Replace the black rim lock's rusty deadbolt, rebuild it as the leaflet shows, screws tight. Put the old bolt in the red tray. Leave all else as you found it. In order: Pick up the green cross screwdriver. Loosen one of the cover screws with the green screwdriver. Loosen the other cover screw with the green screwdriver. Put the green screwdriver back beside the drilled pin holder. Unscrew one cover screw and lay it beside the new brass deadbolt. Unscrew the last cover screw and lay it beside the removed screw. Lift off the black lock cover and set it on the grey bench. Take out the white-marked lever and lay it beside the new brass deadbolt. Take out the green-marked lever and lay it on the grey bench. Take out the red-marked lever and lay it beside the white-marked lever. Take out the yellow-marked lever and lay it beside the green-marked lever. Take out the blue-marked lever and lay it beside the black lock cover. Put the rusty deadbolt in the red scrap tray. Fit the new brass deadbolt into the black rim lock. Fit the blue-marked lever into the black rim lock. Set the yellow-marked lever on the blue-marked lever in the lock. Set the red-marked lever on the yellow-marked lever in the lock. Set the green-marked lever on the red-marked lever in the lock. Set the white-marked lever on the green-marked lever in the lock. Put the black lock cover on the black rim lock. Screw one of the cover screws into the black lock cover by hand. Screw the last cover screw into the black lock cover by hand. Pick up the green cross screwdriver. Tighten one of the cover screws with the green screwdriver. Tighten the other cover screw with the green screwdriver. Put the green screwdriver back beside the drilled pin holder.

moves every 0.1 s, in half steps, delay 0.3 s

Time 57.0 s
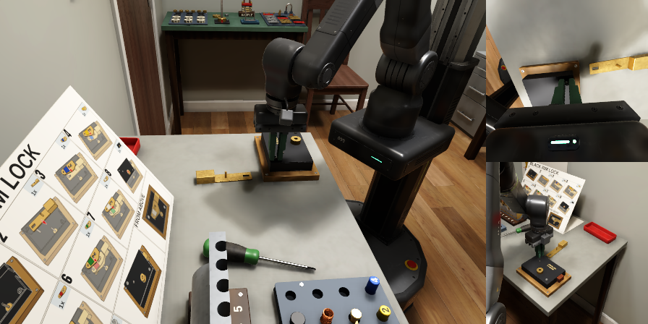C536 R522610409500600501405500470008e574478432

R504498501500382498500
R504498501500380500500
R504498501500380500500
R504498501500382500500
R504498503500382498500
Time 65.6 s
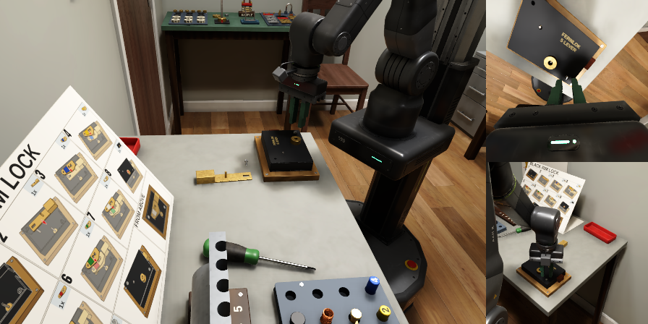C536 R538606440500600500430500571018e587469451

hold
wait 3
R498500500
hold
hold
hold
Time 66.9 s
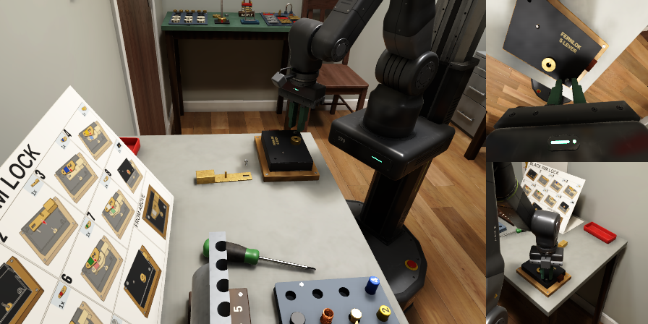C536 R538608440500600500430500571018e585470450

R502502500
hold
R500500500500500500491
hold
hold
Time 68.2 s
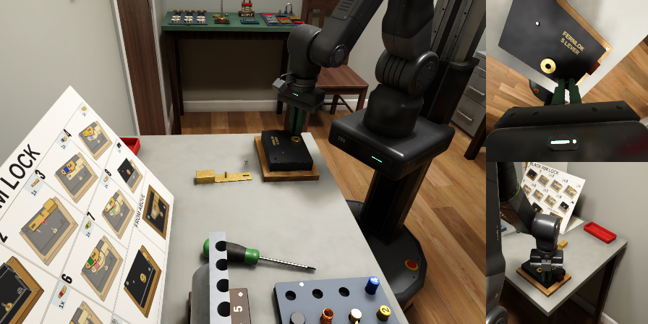C536 R538610440500600500414500551008e582471448

R500500500500382500500
R500500500500382500500
R500500500498380500500
R500500500498380500500
R500500500500382500500
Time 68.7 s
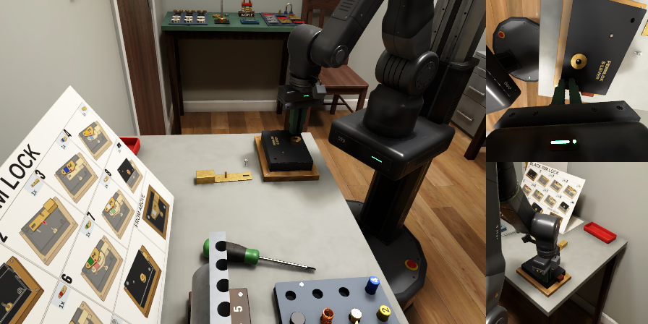C536 R538610440500600501416500445008e583471448

R500500500500382500500
R500500500500382500500
R500502500500382500500
R500502500500382500500
R500502500500382500500
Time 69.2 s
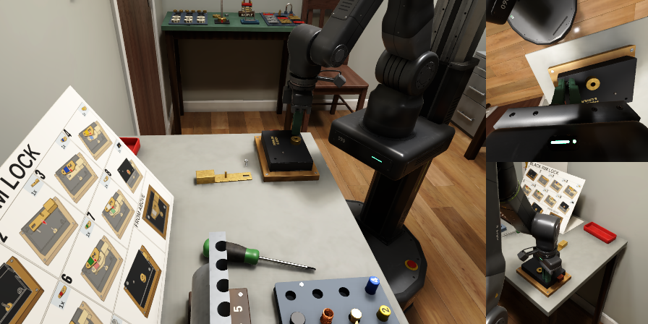C536 R538610440500600500513500401008e583471448

R500502500500380500500
R500502500500380500500
R500502500500382500500
R500502500498382500500
R500502500498382500500
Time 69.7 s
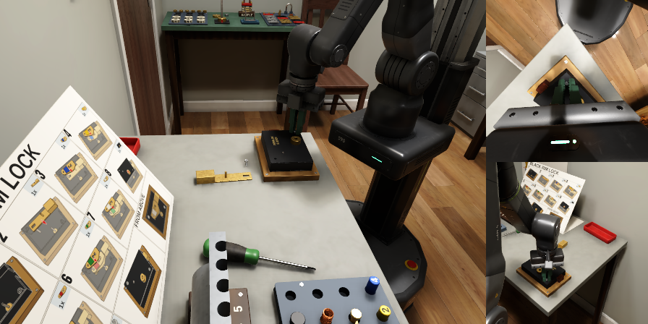C536 R538610440500600500595500469008e582471448

R500502500500382502500
R500502500500380502500
R500502500500380500500
R500502500500382500500
R500502500500382500500
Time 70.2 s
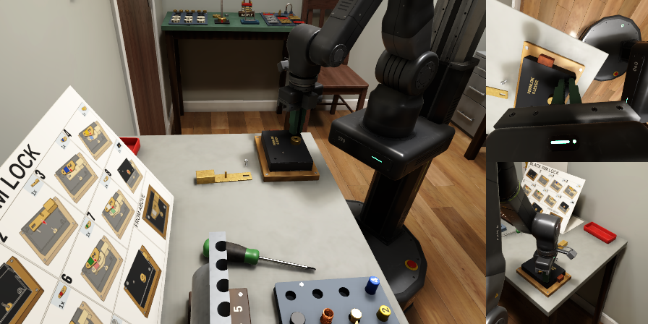C536 R538610440500600500569500572008e583471448

R500502500500390500508
R500502500500428500500
R500502500500470500500
hold
hold
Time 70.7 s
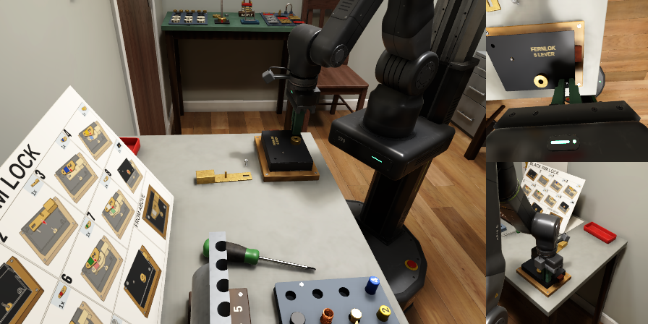C536 R538610440500600501472500596008e583471448

hold
hold
hold
R502498500500546500500
R502498500500592500500
R500498500500608502500
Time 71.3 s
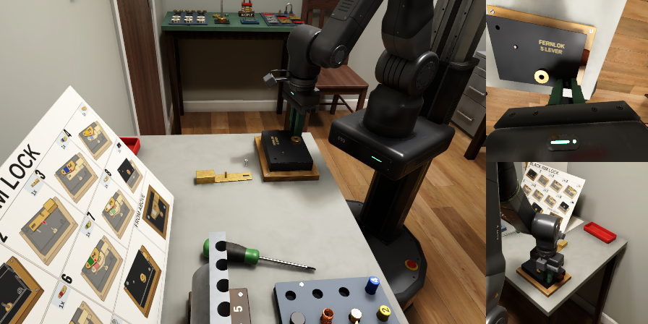C536 R538610440500600501466500594016e582471448

R500498500500610502500
R502500500500610500500
R502500500500610500500
R500500500500610500500
R502500500500610500500
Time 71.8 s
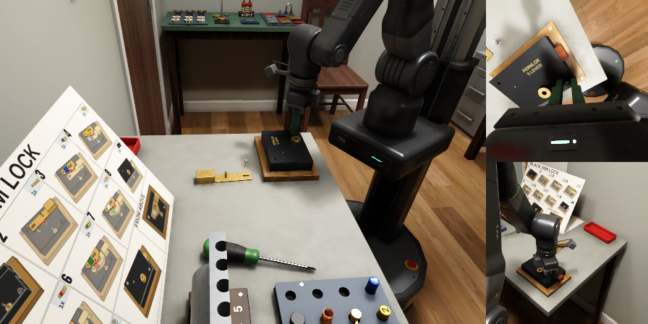C536 R538610440500600500557500582016e583471448

R502500500500610500500
R500498500500610500500
R500498502500610500500
R502500502500612500500
R502500500500612500500
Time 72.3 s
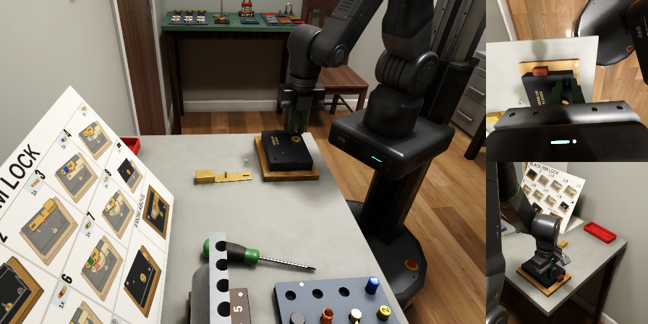C536 R538610440500600500600500492016e583471448

R500500500500610500500
R500500500500610500500
R502500500500610500500
R502498500500610500500
R500498500500610500500
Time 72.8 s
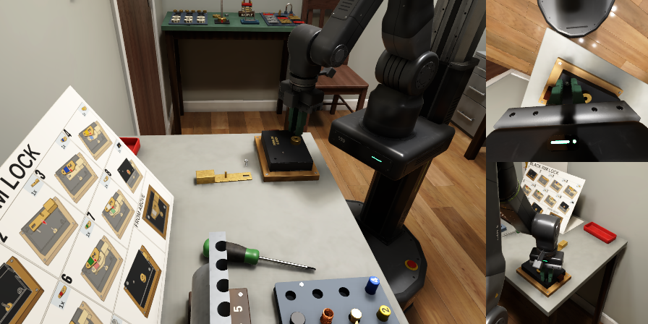C536 R538610440500600500543500410016e583471448

R500500500500610500500
R502500500500610500500
R502500500500610500500
R502498500500610500500
R500498500500610500500
